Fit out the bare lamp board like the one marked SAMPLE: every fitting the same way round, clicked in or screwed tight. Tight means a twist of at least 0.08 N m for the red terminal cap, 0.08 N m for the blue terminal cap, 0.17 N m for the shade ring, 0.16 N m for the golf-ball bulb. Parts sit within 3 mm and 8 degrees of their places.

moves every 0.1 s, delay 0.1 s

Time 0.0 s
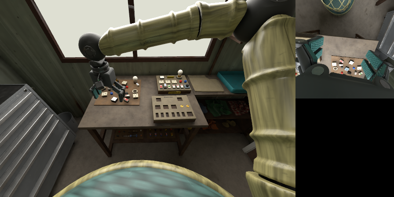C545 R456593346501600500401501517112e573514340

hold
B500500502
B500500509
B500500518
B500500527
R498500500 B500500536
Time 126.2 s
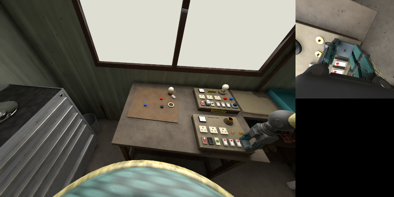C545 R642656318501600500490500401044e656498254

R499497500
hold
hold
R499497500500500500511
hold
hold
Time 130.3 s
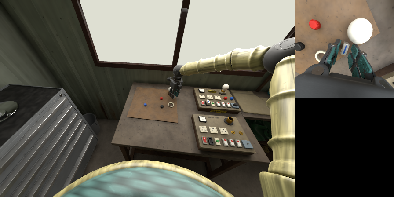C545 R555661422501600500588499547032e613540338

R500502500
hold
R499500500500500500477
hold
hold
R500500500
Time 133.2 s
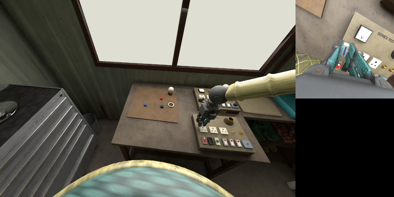C545 R584646343500600501600500503017e651508283

R518499451499508500500
R511508468499506500500
R505514485
R502510497
R500503500499500499500
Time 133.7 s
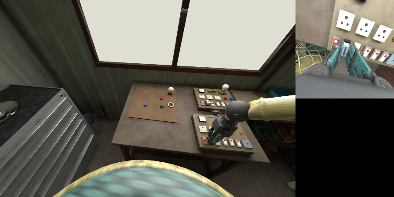C545 R591648322500600501600500491017e660509266

hold
hold
R502501500500501500500
R503502499
R502502499
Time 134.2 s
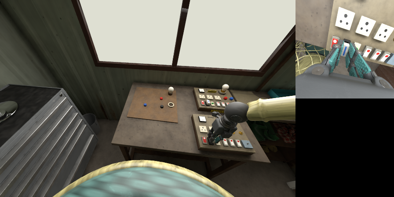C545 R592649322501600500600499491017e660509266

R500502500
R499502500
R499503500
R499504500
R500505500
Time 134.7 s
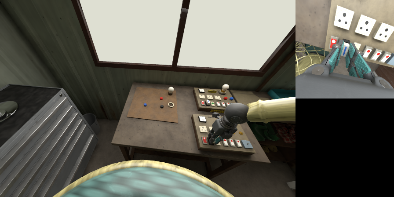C545 R593650322500600500600499490017e661510267

R500508499
R500510499
R500513499
R500515499
R500516499
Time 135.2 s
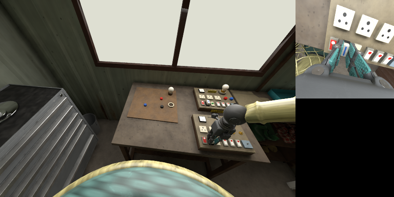C545 R593652322501600500600499490017e661511269

R500514499
R501507499
R501500499
R500499499
hold
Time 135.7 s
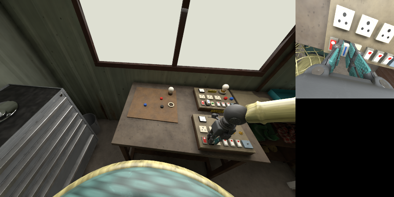C545 R593652322500600500600500490017e661511268

hold
R500499499500500500511
hold
hold
hold
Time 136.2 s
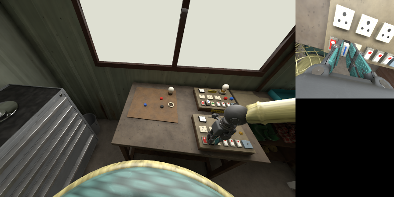C545 R593652321500600501600500490028e661511268

R499494501
R498485502
R492481508500503500500
R482484520499506500500
R471492534499509500500
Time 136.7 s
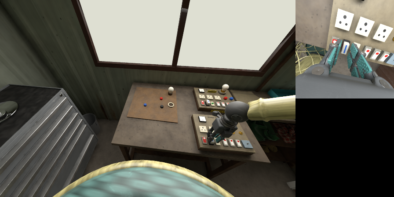C545 R591647323500600501599500488028e659508267

R462503544500511500500
R458509548500512500513
R457511549500513501500
R457511549501514501500
R458511549501513501500
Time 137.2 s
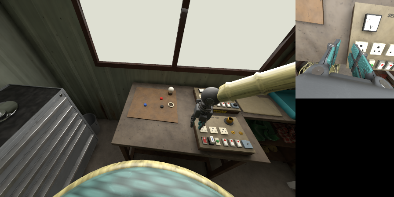C545 R572648346501600499595499468042e640505297

R457511550501513501500
R457511550501513501500
R457510550501514501500
R458510550501514500500
R459510549501513500500
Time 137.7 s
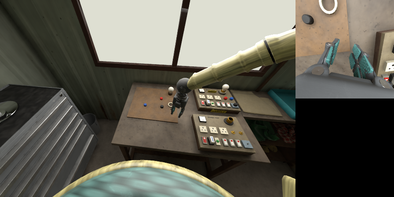C545 R546654376501600499582499443041e611513327

R460511547501512501500
R467510539501510501500
R479509527501507500500
R490506515502504500500
R497503505
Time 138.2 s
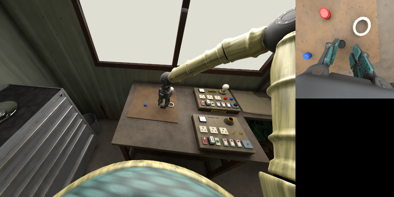C545 R529660396501600499570499429041e597522338

hold
hold
hold
R500505501
R500509501
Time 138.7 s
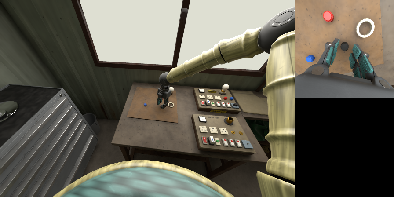C545 R529660396500600500570500429041e596522338

R500511501
R500510500
R500506499
hold
hold
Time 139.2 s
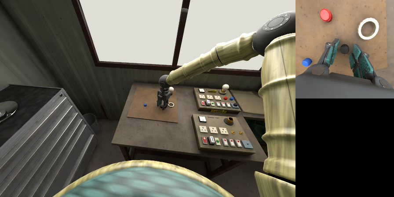C545 R529665396500600500570500429041e595525340

R499500500500500500471
hold
hold
R500500500
hold
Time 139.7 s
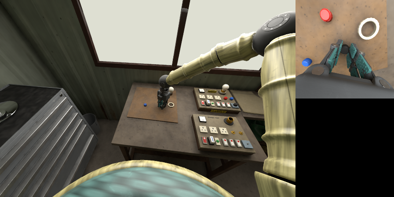C545 R529665397500600500570500429023e595525340

hold
R500492500
R503483498
R513478490
R526480482
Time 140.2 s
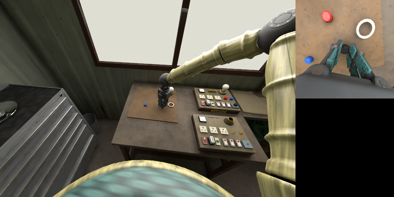C545 R530660396500600500570500429023e597523339

R538485474
R546490468
R550493465
R549493465
R549493465
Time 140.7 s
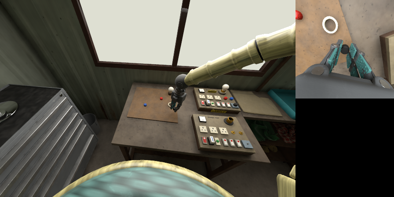C545 R553654380500600501570501429023e615513324

R550493465499500499500
R551493465
R550493465
R550493465
R550493465
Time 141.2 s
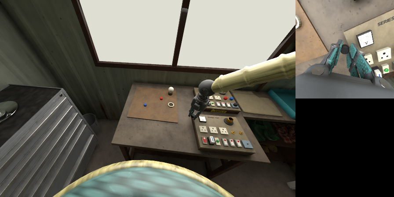C545 R580650361499600500570501429023e637508302

R550493465
R550492465
R551492465
R551493465e526503441
R550493466e523504440
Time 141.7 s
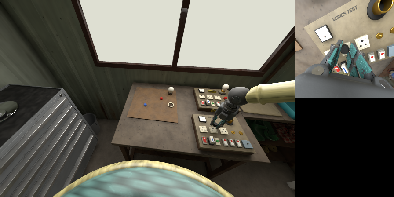C545 R607646342499600501570501429023e658509271

R548492466499500498500e520507440
R547493467e508496448
R546494468e488472466
R544497470e480465479
R539502473e477466492
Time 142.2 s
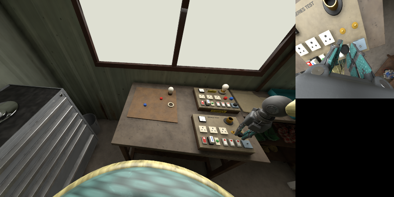C545 R632643324499600501570501429023e664507241

R528509481e478472510
R516514491e482481524
R506512498e489490522
R501505500
hold
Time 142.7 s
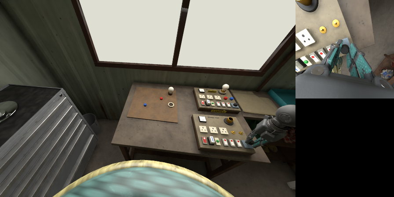C545 R643648317500600499570500429023e655495244

hold
R498501500
R497502500
R498502500
R499503500
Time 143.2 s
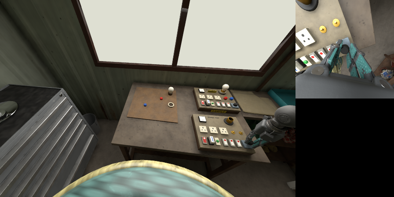C545 R642649317500600500570500429023e655495246

R500506500
R500508500
R500509500
R499511500
R499511500
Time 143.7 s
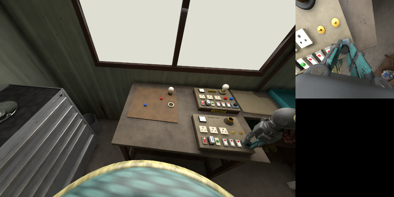C545 R642652317500600500570500429023e656497248

R499515499
hold
R500515499
hold
hold
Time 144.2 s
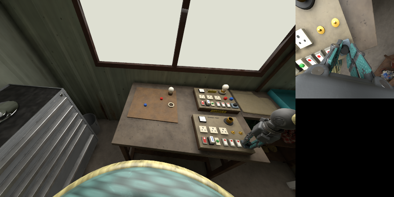C545 R643653317501600500570499429023e656497251

R500506499
R500499499
R499498499
hold
hold
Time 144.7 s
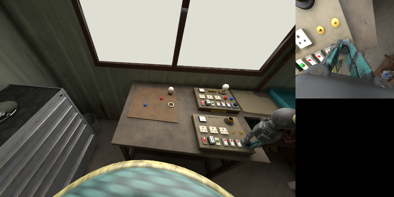C545 R642653317501600500570500429023e656496249

R499498500500500500511
hold
hold
hold
R500495500
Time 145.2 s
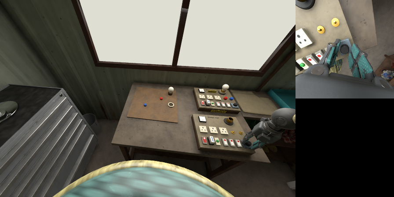C545 R642653317501600500570499429034e656496250

R499487500
R494481504500495500500
R485479513500487500500
R474486523500478500500
R464497533500467500500
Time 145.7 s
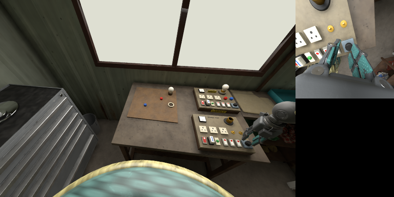C545 R638644321500600500579500439034e655494246

R458505539499461500500
R456506541499459500500
R455506541500458500500
R454505541501458501500e492514547
R454505541501459501504
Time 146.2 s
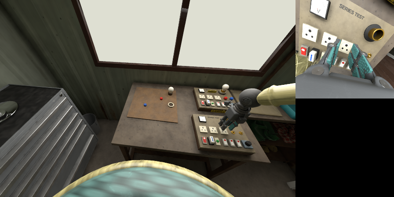C545 R615647342501600499600499509034e655502266

R454506542501458501500
R454506541501458501500
R455506541501458501500
R455505541501458500500
R454506541501458500500
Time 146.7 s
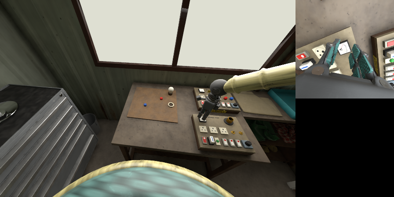C545 R590649364501600500563500578038e647510293

R454506541501459501500
R455506541500459501500
R456506542501458500500e473521540
R455506542501458500500e472521538
R454505541501458501500e472524536
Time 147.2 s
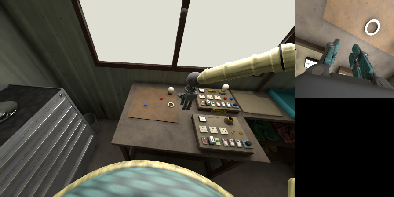C545 R566652387501600500488500599038e633521316

R455505541501458501500
R455506541501458500500
R455507541501458500500
R456506540501460500500
R459506538501462500500
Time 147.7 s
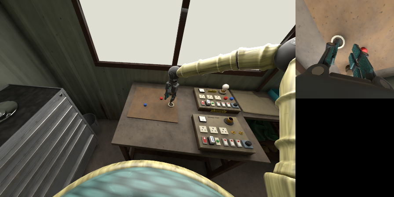C545 R541655409500600499421500561038e617536335

R469508529501470500500
R482511517501483500500
R493510507502493500500
R498505502
hold
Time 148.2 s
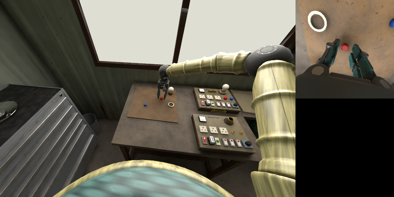C545 R529660419500600500404500527038e605547344

R500500500500500500500
R500500500
hold
R500502500
R500506500
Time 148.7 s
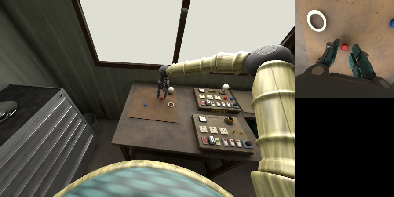C545 R529660420500600500404500527038e605547344

R500510500
R500511500
R500508500
hold
R499501500
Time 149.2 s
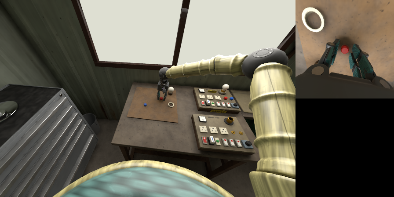C545 R529664420500600500404500527038e605550345

R499500500500500500478
R500500500
hold
hold
hold
R500501499500500500493
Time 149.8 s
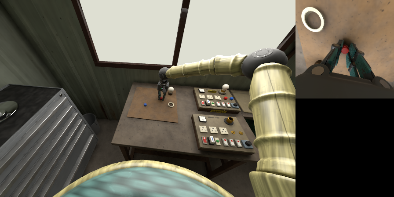C545 R529665420500600500404500527021e604550345

R500501499500500500504
hold
hold
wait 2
R500491500e500492498
R503482497500499500500e504486495
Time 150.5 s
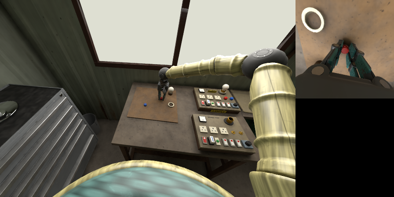C545 R530665420500600500404500527020e605550345

R514478488500498500500e517482488
R527480478500497500500
R540486469500495500500
R547491463499494500500
R549493461499494500500
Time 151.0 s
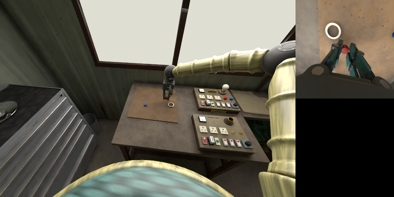C545 R541656411500600501403500522020e617541337

R549493460499494500500
R550493460499494500500
R550493460499494499500
R550493460499494499500
R550493460499494499500
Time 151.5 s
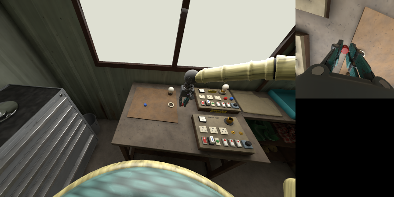C545 R568652389499600501401499511020e643537315

R550493460499494500500
R550493460499493500500
R550493460499493499500
R551493460499494499500
R550493460499494499500
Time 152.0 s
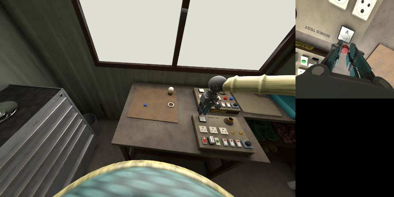C545 R595648367499600500400499498020e666538285

R550493460500494499500
R551493460499494499500
R550494460499494499500
R545499464499495499500
R539506469499495499500
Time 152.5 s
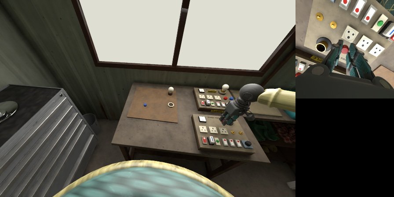C545 R624644344499600501401499486020e683555240

R525513480
R511516491
R503511498
R500503500
R499499500
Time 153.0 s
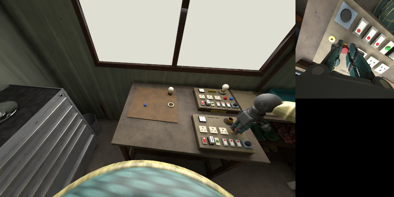C545 R633650336499600500402499482020e684562232

hold
R500500500500499500500
R501500501500495500500
R501500502500492500500
R500502501
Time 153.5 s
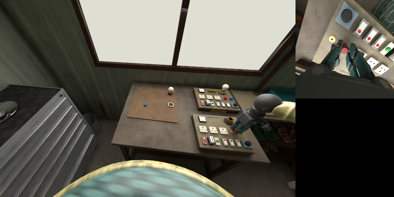C545 R634650336499600500402499479020e685562232

R499503500500498500500
R499502500
R499502500
R499505500
R499506500
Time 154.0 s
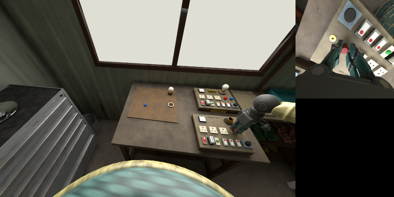C545 R634652337499600500403499474020e685561233

R500504500
hold
hold
hold
R499501500
R499502500500504499500
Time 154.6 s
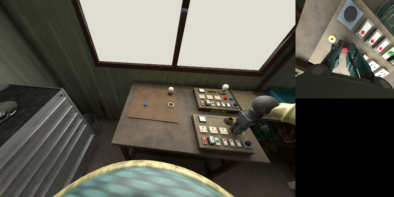C545 R634654337499600500403499474020e685561234

R499502500500521500500
R500502500500540500500
R500502500500549500500
R500502500500551500500
R500502500500551500500
